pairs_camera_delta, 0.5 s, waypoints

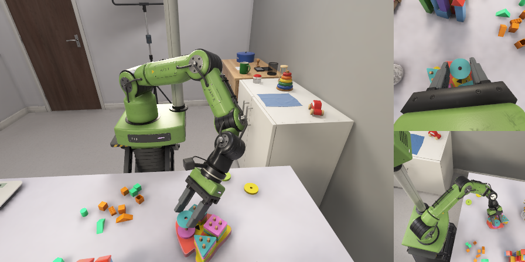R -30 229 555, -53 85 2, -61 -39 69, 49. Camera 559, -3 -86 -51

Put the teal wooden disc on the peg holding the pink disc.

position x=-1 y=+4 z=+1 grip=-9
